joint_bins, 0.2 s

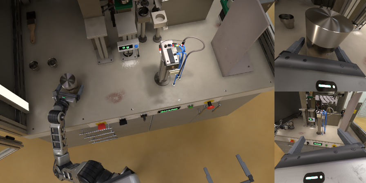R joints 62 48 6 132 -85 81 5, 346 -167 1345, 61 78 -15, 78 -56 27, 110. L joints -21 30 63 118 -124 59 -13, 339 603 1038, 87 34 -35, 36 -93 0, 100. Torso joints 435. Camera 153 63 2218, 28 18 -94, 55 -83 0

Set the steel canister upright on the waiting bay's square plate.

128 128 127 128 128 128 128 255 130 127 125 125 128 123 125 139 128
